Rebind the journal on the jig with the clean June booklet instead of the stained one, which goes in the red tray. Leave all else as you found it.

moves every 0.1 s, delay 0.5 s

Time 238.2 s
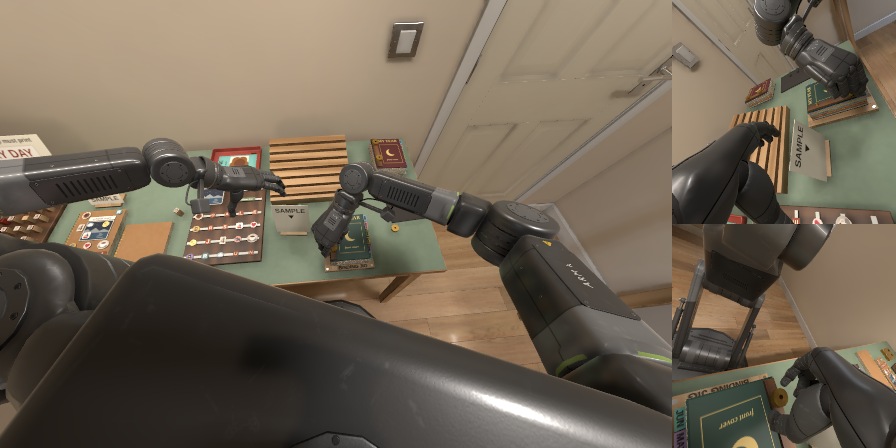C562 R494648307500600500434500425021t515522624i515573625m506543574r490539565l479539560e569587288 L445626329501600500413501451096t515523616i522383617m504383619r487382615l472387596e366551274 E517562

R500499500500502500500i501497499
R500500500501520500500t500506498i501493498m500500499r500500498l500500499
R500500500501543500500t501510497i502489496m500500497r500500497l501500497
R502499499500556500500i501489497e545510479 L502499499
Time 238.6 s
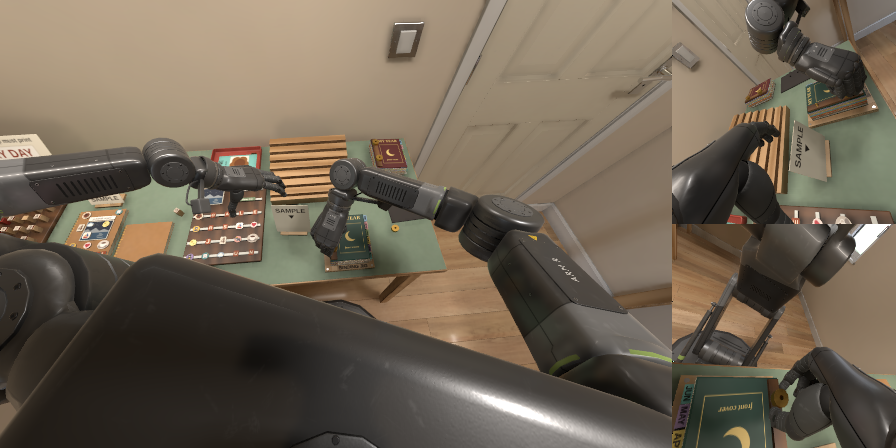C562 R494648306500600500454500411013t515526624i515565625m507543574r490540566l479539560e566586289 L445626329501600500413501451096t515523616i522383617m504383619r487382615l472387596e366551274 E517562

R502499499500558501500t501510497i501489497m500500497r500500497l501501497
R501499499500556501500m500500497r500500497l501500497e534517471
R500499499500554501500m500500497l500500498e521534462
R500499499500553500500t501510498m500500497r500500497l500500498e509538461
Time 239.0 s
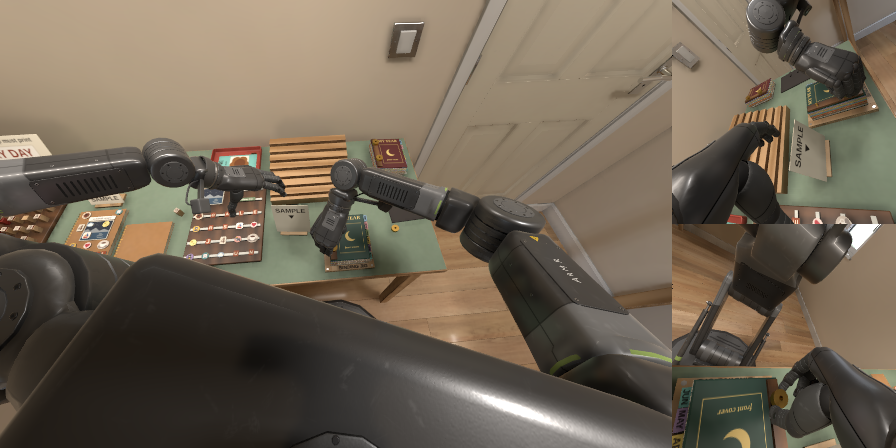C562 R494648307500600500444500417010t515528624i516563625m507543573r490540566l479539559e569587288 L445626329501600500413501451096t515523616i522383617m504383619r487382615l472387596e366551274 E517562

R501499499500554500500
R501499500501555500500m500500497r500500497l500501498
R500500500501557500500
R500499500500558500500t502510497m500500497r499501498l500501498
